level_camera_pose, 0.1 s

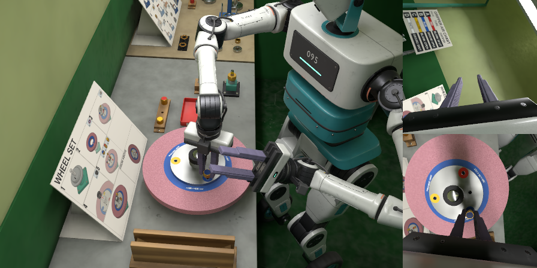R 24 961 785, 0 100 0, 93 0 -38, 23. L 47 740 637, -88 -43 -20, 38 -89 24, 45. Base. Camera 1102, 0 71 70, 100 -1 0
R506740446500600500593500462023 L512685409412457480538411524045 B500500500

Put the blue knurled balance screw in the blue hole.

R506741446500600500593500462001
